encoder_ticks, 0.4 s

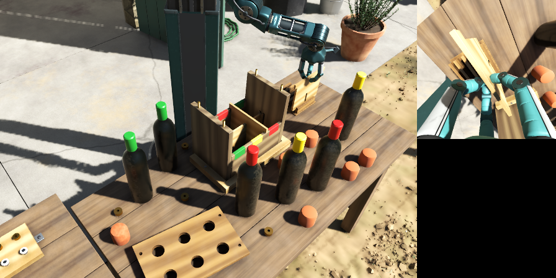R joints -76 37 46 40 -84 86, 130 496 157, 0 1 -100, 97 -26 0, 2, tips 0 -6 152, 14 8 151, -5 3 152. Torso joints 788. Base. Camera 1359 162 1037, -69 -4 -72, -6 100 0
1182,2471,2575,2506,1094,3032,2,0,-6,152,14,8,151,-5,3,152,788,0,0,2048

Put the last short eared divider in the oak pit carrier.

1182,2451,2704,2502,1009,3102,25,0,17,136,-13,-8,131,25,-15,125,788,0,0,2048
